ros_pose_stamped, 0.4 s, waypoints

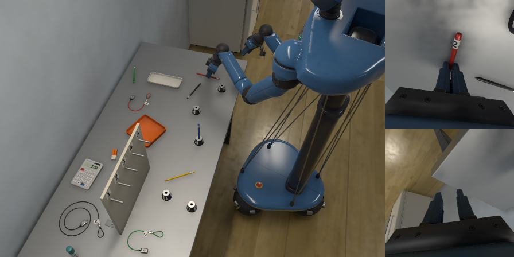R 452 -257 89, 46 -5 -89, 39 91 15, 30. L 584 -44 17, 33 7 -94, -21 98 0, 8. Base. Camera -141 1256 1476, 33 -50 -80, -85 -52 -2
right_pose: {position: {x: 0.4521, y: -0.2573, z: 0.0893}, orientation: {x: 0.210, y: 0.949, z: 0.026, w: 0.235}}
right_gripper: {position: 0.0299}
left_pose: {position: {x: 0.5844, y: -0.0436, z: 0.0165}, orientation: {x: -0.102, y: 0.980, z: 0.019, w: 0.171}}
left_gripper: {position: 0.0077}
base: {forward: 0.0000, left: 0.0000, turn_left: 0.000}

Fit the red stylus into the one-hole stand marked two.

right_pose: {position: {x: 0.4522, y: -0.2574, z: 0.0894}, orientation: {x: 0.210, y: 0.949, z: 0.026, w: 0.235}}
left_pose: {position: {x: 0.5835, y: -0.0453, z: 0.0468}, orientation: {x: -0.144, y: 0.975, z: -0.027, w: 0.166}}
left_gripper: {position: 0.0000}
